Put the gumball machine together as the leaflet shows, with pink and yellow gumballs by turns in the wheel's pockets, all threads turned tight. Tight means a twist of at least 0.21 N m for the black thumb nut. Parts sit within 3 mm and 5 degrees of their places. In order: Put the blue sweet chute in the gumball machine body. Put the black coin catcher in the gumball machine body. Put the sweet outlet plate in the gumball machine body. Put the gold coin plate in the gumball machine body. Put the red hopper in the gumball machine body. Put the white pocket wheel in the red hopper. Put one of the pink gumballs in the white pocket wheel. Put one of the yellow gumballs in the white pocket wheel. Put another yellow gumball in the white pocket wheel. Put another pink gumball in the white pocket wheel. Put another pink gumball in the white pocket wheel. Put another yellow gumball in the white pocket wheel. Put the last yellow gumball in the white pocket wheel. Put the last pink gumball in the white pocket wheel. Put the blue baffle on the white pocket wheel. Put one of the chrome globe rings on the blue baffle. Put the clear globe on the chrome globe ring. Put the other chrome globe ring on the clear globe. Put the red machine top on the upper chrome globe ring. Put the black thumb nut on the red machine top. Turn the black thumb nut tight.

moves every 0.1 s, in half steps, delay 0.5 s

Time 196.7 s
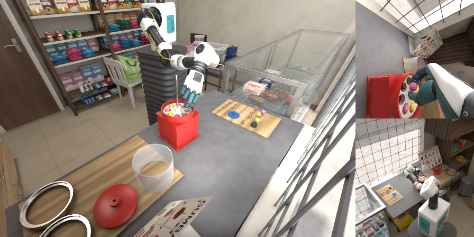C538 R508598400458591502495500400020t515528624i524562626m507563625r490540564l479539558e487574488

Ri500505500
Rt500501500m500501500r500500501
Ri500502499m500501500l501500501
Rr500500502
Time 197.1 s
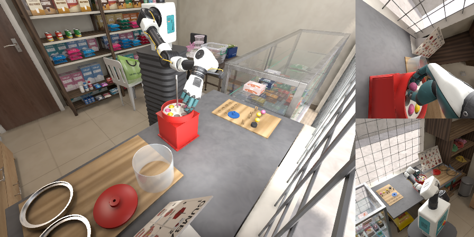C538 R508602400458591502495500400021t515527624i524563626m507564625r490540564l479539558e486575489

Rr500500501
hold
hold
R500470504500500498500
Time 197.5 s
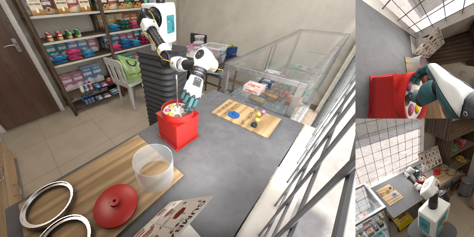C538 R508602400458591502495500400027t515525624i524568626m507567625r490540564l478539558e486575489

R502448506500498498500
R517446515502488494500
R538470531505476490500t500497500i500503500m500503500
R565494547507472489500
R580510560507472490500
R587520567507474490500
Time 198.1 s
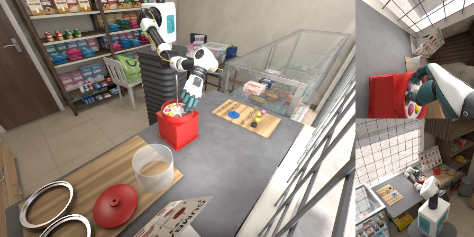C538 R508601400458591502495500400027t515526624i524568625m507567625r490540566l479539559e486575489

R585524567507474489500
R583528567509474489500
R581530567509472489500
R581532567509472489500
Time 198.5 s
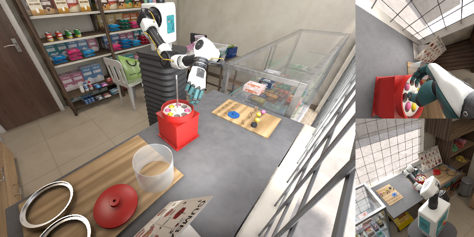C538 R515595405463593499508502400031t515524624i524570625m507570625r490540566l479539559e487576491

R579534566509472487500
R570528558507476489500
R554520548505480490500
R530510528
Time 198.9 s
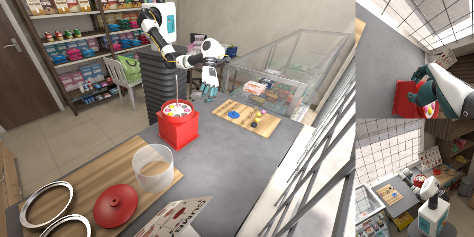C538 R532600417469595498526506404033t515523624i524571625m507570625r490540566l479539559e493581499

R511502513
hold
hold
hold
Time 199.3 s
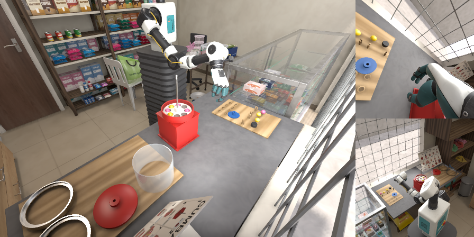C538 R548607430477597499544509410033t515523624i524571625m507570625r490540566l479539559e497584507

B505500498
B513499496
B522497492
B530496490
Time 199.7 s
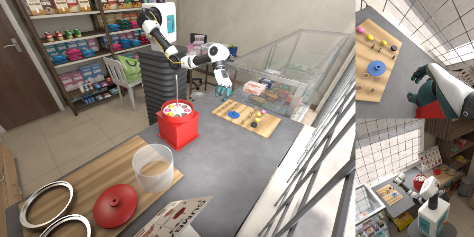C538 R552609433479598499548509413033t515523624i524571625m507570625r490540566l479539559e498585509

B536496488
B540495486
B541495485
B541495486
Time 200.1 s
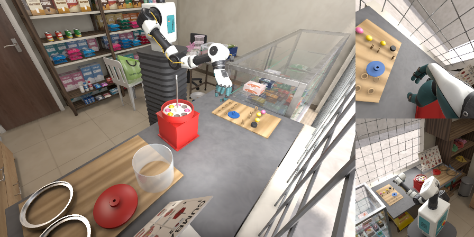C538 R552608432480598499548509412033t515523624i524571625m507570625r490540566l479539559e499585507

B538495487
B533496488
B526497491
B518498494
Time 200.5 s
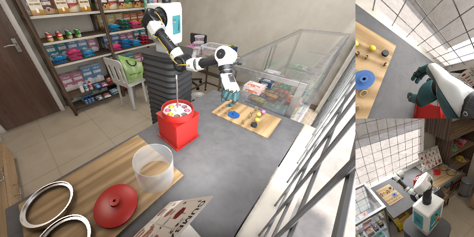C538 R558609418479598500544509411033t515523624i524571625m507570625r490540566l479539559e507585497

B509499497
hold
hold
hold
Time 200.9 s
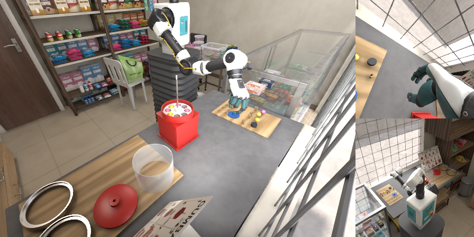C538 R564609404479598501541509409033t515523624i524571625m507570625r490540566l479539559e515585485

hold
hold
R527510520502492496500
R553520540505482492500
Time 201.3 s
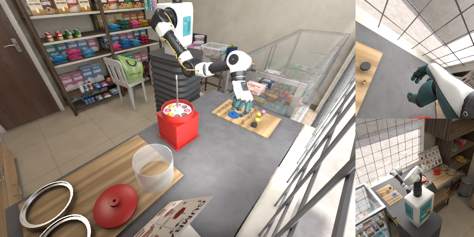C538 R565609400479598501540509409033t515523624i524571625m507570625r490540566l479539559e518585481

R578528560505474488500
R585530565505470486500
R589534569507470487500
R591536569507470485500
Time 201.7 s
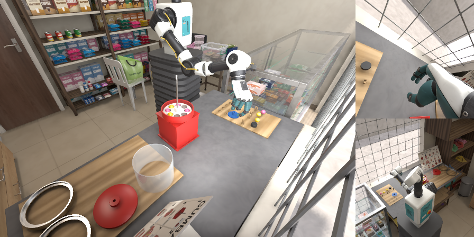C538 R566609400480598501540509409033t515523624i524571625m507570625r490540566l479539559e518585481

R591534569507470485500
R587534569505470484500
R587534573505470484500
R587534573505470484500
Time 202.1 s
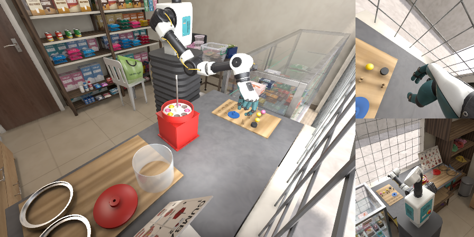C538 R579614410486599501554509416033t515523624i524571625m507570625r490540566l479539559e522586487

R577528564505474484500
R560520551503478486500
R534510531
hold
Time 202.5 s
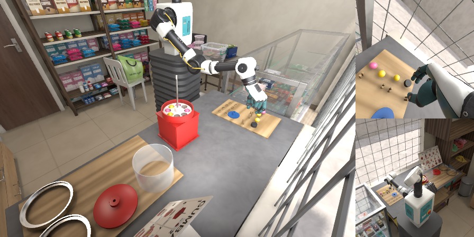C538 R597622423495600504571507430033t515523624i524571625m507570625r490540566l479539559e527585493

hold
hold
hold
hold
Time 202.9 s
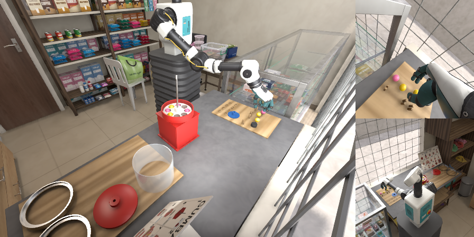C538 R612628435503600507583501444033t515523624i524571625m507570625r490540566l479539559e531583497

R500516504
R500536504
R498544506
R498538504
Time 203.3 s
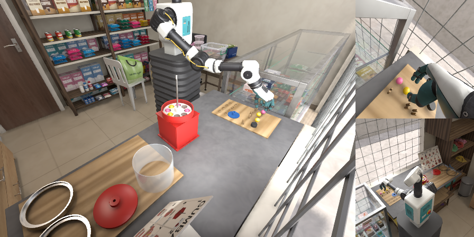C538 R614629437505600507584500445033t515523624i524571625m507570625r490540566l479539559e531583498

R498534504
R500532502
R500518502
hold
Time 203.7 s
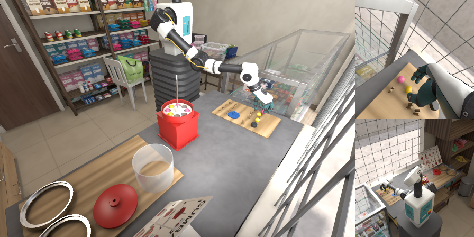C538 R614634437504600508584500445033t515523624i524571625m507570625r490540566l479539559e531583498

hold
R500496504500498500500t500506500i500496501m500496501
hold
Ri500495500m500495500
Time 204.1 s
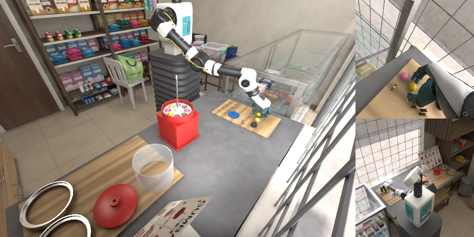C538 R614641437504600508584500445033t515523624i524571625m507570625r490540566l479539559e531583497

Rt500505500i500493500m500494500
Rt500504500i500494500m500494500
Rt500499500i500497500m500495500
Rt500502499i499497499m500498499
Rr500500499l500500499
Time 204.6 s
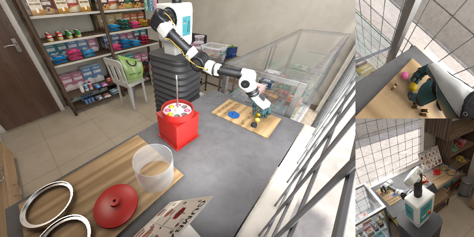C538 R614641437505600507584500446026t515527624i524568626m507568626r490540566l479539559e531583497

hold
Rr500500498
hold
hold
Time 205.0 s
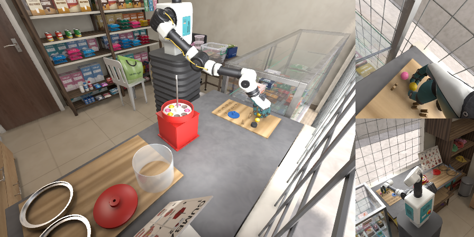C538 R614641437505600507584500446020t515529625i524564626m507564626r490540566l479539559e531583497

R500472502
R498448502
R490432497498502500500
R472438494496504502500
R443446484494504504500
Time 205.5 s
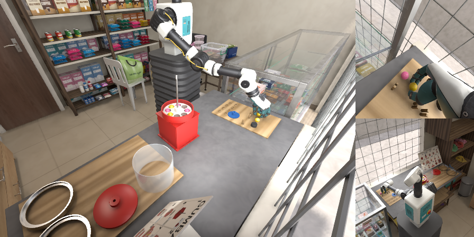C538 R614641437505600508584500446020t515528624i524563626m507564625r490540564l479539558e531583497

R412454473494506506500
R394458468493506508500
R390458467493506508500
R390456467491506507500
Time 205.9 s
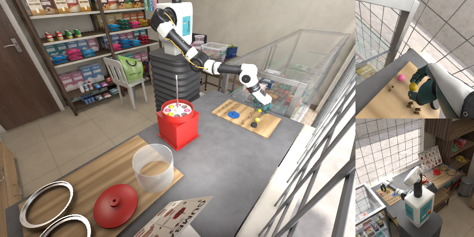C538 R613633436505600507584500445020t515528624i524563626m507563625r490540564l479539558e530584498

R390458469491506507500
R390458471491506507500
R390460473491506507500
R390458475489508507500
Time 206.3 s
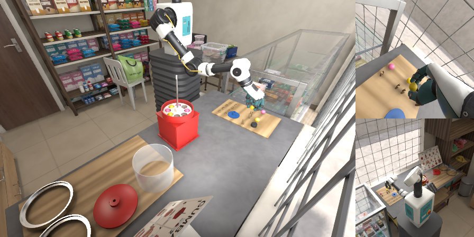C538 R593623430501600502581500441020t515528624i524563626m507563625r490540564l479539558e520594499

R389458477489508507500
R389458477487508507500
R389458477487506509500
R389456479487506509500
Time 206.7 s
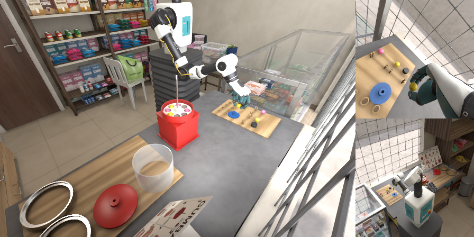C538 R574616424497600496579500438020t515528624i524563626m507563625r490540564l479539558e511599496

R391454479487508511500
R391454479487508511500
R391456481487510513500
R389460481487510517500
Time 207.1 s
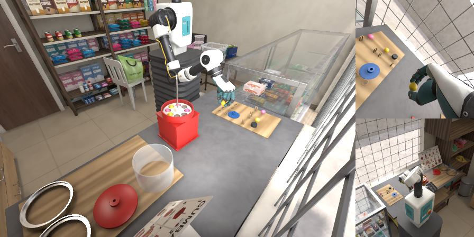C538 R552609419493599488575498434020t515528624i524563626m507563625r490540564l479539558e495603491

R393466482486510519500
R405482483488510519500
R425496486491508517500
R458502493495506512500
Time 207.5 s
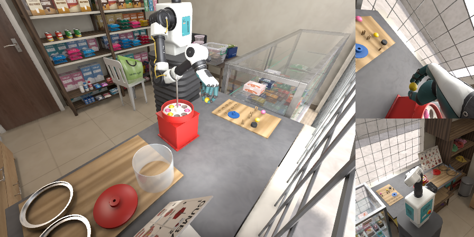C538 R530600414485597480572497431020t515528624i524563626m507563625r490540564l479539558e474602482

R486500499
hold
hold
hold
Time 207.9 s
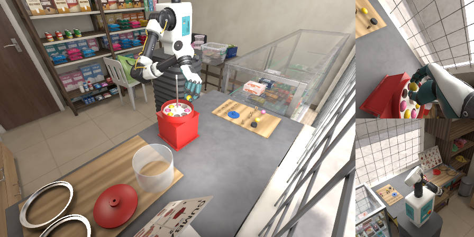C538 R509595410472592473568499426020t515528624i524563626m507563625r490540564l479539558e445590472

hold
hold
R504498500
R506498500
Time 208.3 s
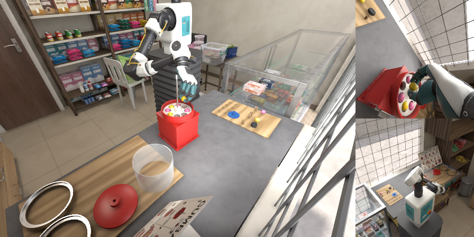C538 R505596409468591472566500425020t515528624i524563626m507563625r490540564l479539558e437584471

hold
hold
hold
R504510502
R504522502498500500500
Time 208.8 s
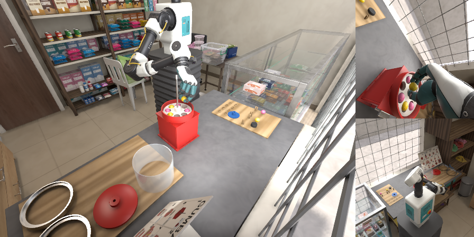C538 R505596409468591473566500425020t515528624i524563626m507563625r490540564l479539558e438584471

R504530502
R504526502t501502500i500499500l500500499
R504516502t500501500m500499500l500500499
Rt500499500i500501500m500501500l500500501
Rt500497500i500503500m500504500l500500501
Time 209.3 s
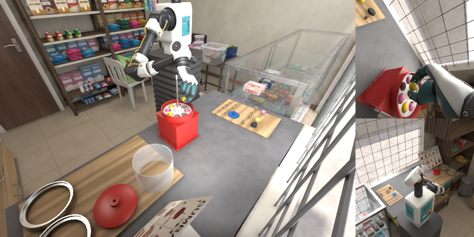C538 R505597409468591472566500425020t515528624i524563626m507563625r490540564l479539558e439585471

Rt500497500i500504500
Ri500504500m500503500
Rt500500499r500500501
Rt500501500
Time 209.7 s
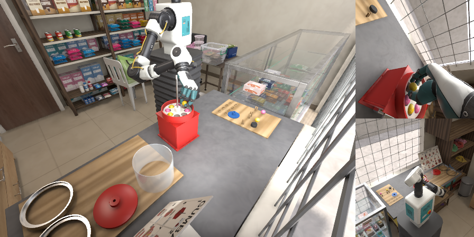C538 R505602409469591472566500425020t515528625i524563626m507563625r490540564l478539558e440590475

Rr500500501
Rr500500501
hold
hold
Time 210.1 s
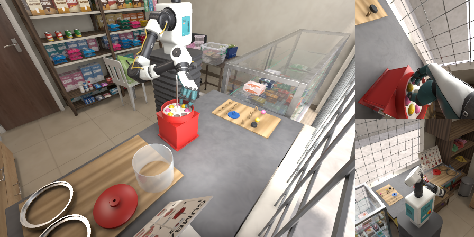C538 R505602409468591472566500425027t515525625i524567626m507567625r490540564l478539559e440590475

R502470502
R506446502502500500500
R530450504504496496500l501500501
R560478509509494491500
R589506513513492485500r500500501
